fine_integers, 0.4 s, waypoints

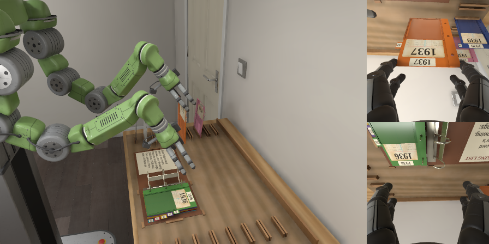R 571 -199 160, 49 3 -87, -6 100 0, 126, tips 19 -79 144, 18 79 144, -18 79 144, -18 -79 144. L 628 20 291, 59 5 -80, -7 100 1, 121, tips 18 69 146, 18 -68 146, -18 -58 148, -18 59 148. Base. Camera 427 -989 719, 16 87 -46, 98 -19 -1
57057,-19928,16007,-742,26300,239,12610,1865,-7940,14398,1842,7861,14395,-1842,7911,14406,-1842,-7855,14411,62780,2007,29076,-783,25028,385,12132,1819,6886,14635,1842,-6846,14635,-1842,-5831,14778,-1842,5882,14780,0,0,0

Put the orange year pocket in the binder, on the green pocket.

62358,-15127,17759,-623,23211,395,12581,1865,-7959,14434,1842,7892,14381,-1842,7880,14427,-1842,-7882,14398,69464,165,31597,-700,24983,317,10720,1818,6464,14756,1842,-6016,14832,-1842,-5839,14772,-1842,5849,14785,-17,5,-8
